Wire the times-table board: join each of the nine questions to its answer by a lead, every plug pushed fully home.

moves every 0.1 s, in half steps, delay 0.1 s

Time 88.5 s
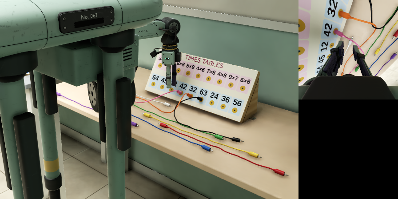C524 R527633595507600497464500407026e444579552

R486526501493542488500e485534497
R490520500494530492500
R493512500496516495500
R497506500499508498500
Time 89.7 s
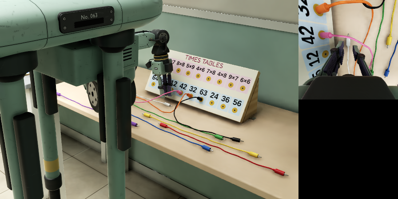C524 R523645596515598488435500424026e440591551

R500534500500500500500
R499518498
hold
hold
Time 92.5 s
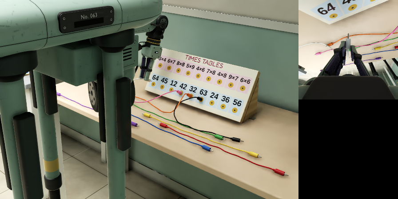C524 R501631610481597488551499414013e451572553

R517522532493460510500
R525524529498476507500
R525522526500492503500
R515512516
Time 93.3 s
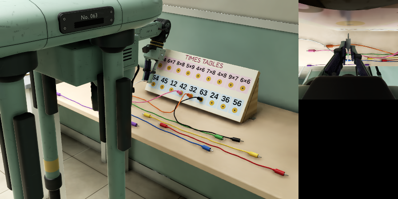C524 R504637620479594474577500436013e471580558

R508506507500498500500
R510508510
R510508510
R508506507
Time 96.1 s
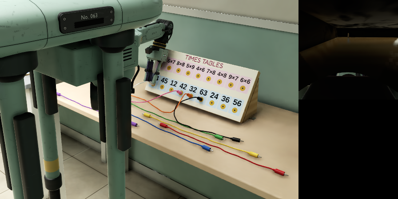C524 R508638623479594475577500436026e480582558

R490460465507528492500e409450490
R484474449507532492500
R482480438507536490500
R480488425507544487500
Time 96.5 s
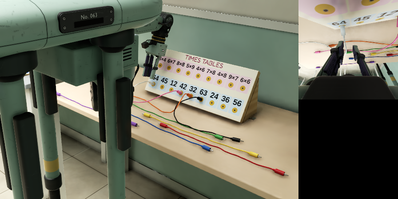C524 R505630615479597484562501422026e463573556

R473496410508550484500e375482455
R472500401505554481500e379488447
R472502398503556480500e384500441
R472506398501556482500e396514441
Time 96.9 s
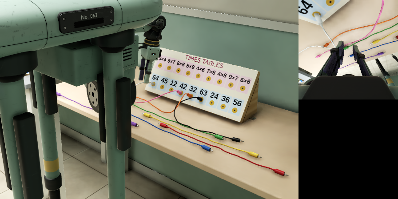C524 R500629596487599497529501404026e437569547

R472510398500558480500e400526436
R472514398497558480500e410536436
R472518398494556479500e415546432
R472524398493556480500e426554433
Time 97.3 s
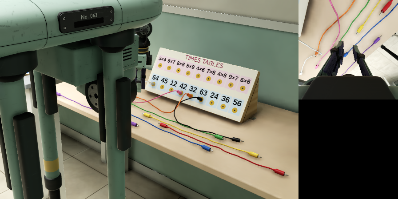C524 R494631575501600501487501401026e416573533

R473528402493556480500e436558433
R476528410492552483500e448556439
R480524422492546486500e460550448
R485518441491534489500e472540461
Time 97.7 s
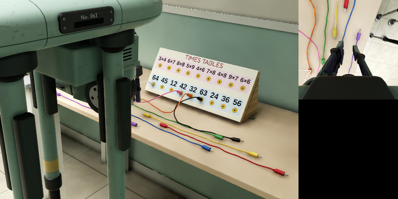C524 R488636555512599494451501413026e402584519

R488514461492522493500e482526473
R494508482496512498500
R500504493
hold
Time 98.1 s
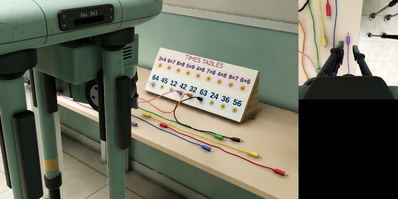C524 R486639548515598489439500421026e397590513

hold
R502520499
R503542498
R502558499
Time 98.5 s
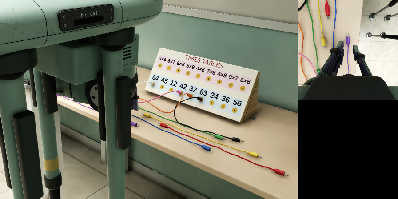C524 R486642547515598488439500421026e398591513

R502560499e500530497
R500550500e500522497
R500536500e502514499
R500518500
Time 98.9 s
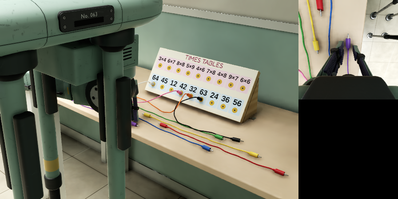C524 R487652547515598488439500421026e398597513

hold
hold
hold
R500506500497500500474
hold
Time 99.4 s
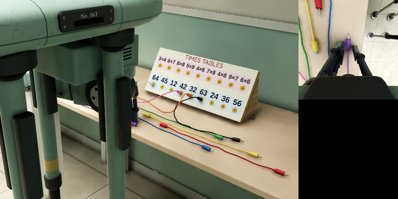C524 R487654547515598489439501421026e397598512

hold
hold
hold
hold
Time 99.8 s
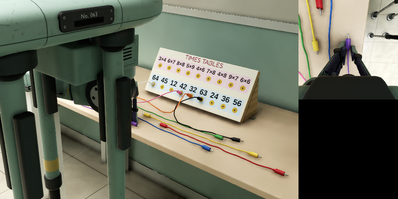C524 R487654548515598489438501421013e398598513

R500490500498496501500
R501464504500492503500
R506442518502480506500
R512436536506464511500
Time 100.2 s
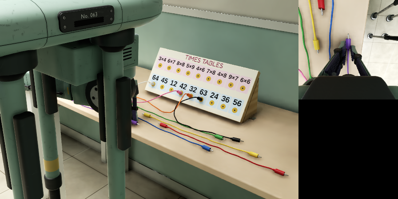C524 R487651548515598489441500419013e398596513

R520442555507452515500e533430550
R524456567508450517500
R527466575506448518500
R527472575505448516500
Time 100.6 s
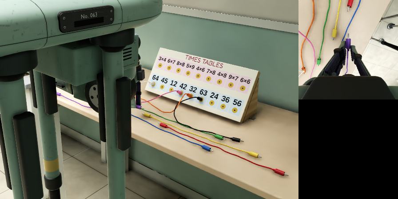C524 R491639559507600497469499405013e404583523

R527474575503450518500e568450559
R527474578502448519500e575450558
R529478576499448518500e578462556
R529484576499450518500e581474553
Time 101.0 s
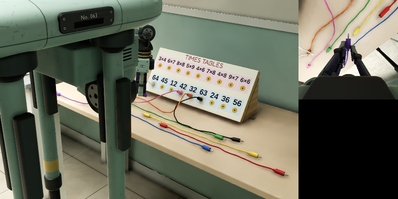C524 R496634573496600499502499400013e419573536

R529490581496448518500e591482553
R530496578495448516500e593490549
R530500578495448516500
R533506578492448516500
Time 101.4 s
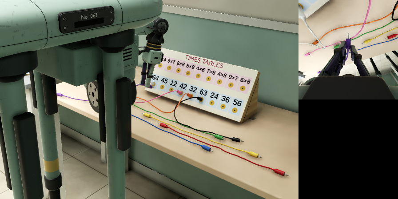C524 R503630592483598490544498410013e438569547

R535516569491452515500
R535526556491458512500
R533528543496472508500
R526528533500488503500
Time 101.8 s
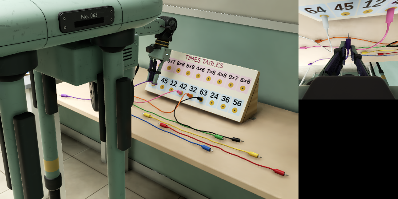C524 R510633606479595476573499432013e461574556

R517522522
R507512510500500500500
Re504494499
R500500500
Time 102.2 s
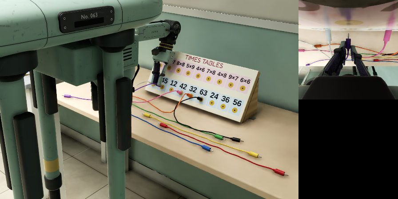C524 R515637611479594474577500436013e469578558

hold
hold
R504504505500498500500
R507506510
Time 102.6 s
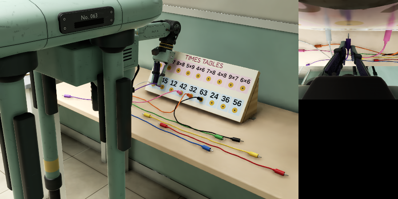C524 R515637611479594474577500436013e470577558

R511510511
R510508510
R505506506
hold
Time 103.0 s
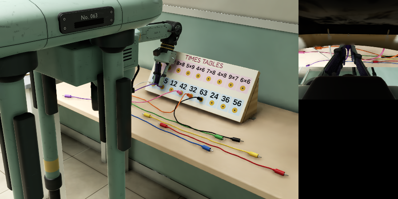C524 R516638613479594474578500437013e474579558

hold
R510508510
R515512516
R514514515
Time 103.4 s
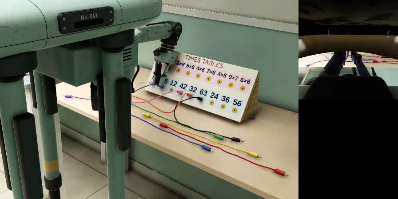C524 R517639614479594474578500437013e475580558

R514514515
hold
hold
R502504503
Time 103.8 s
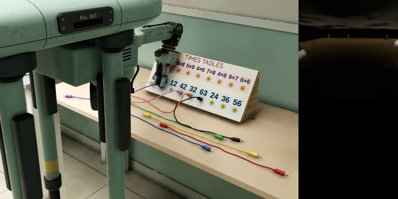C524 R518640616479594474578499437013e478581558

R500500500
R500500497
hold
hold
